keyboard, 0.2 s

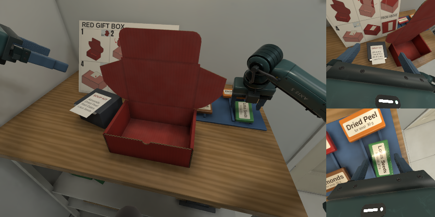R 297 358 445, 20 94 29, 94 -10 -31, 74. L -276 156 380, 51 64 57, 72 4 -70, 110. Base. Camera 407, 0 64 77, 100 0 0

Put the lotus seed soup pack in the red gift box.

R> d2 f9 w3
